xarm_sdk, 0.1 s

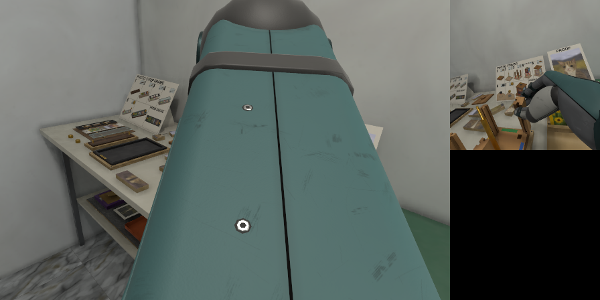R 239 -761 194, 65 -59 -48, -57 -79 22, 14, tips 14 30 125, 21 59 126, 4 61 125. Base. Camera 89 -80 535, 21 -90 -39, -97 -25 5
arm.set_servo_cartesian([239.4, -761.1, 193.7, 155.1, -58.4, -13.9])
arm.set_gripper_position(128)
arm.move_thumb(14.4, 30.4, 124.5)
arm.move_index(21.4, 58.7, 126.0)
arm.move_middle(3.8, 60.9, 124.6)
base.move(0.0, 0.0, 0.0)

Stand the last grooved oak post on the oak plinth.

arm.set_servo_cartesian([242.7, -763.8, 192.1, 155.2, -58.6, -14.0])
arm.set_gripper_position(0)
arm.move_thumb(18.1, 51.4, 117.5)
arm.move_index(19.8, 43.1, 120.1)
arm.move_middle(4.2, 55.6, 122.3)
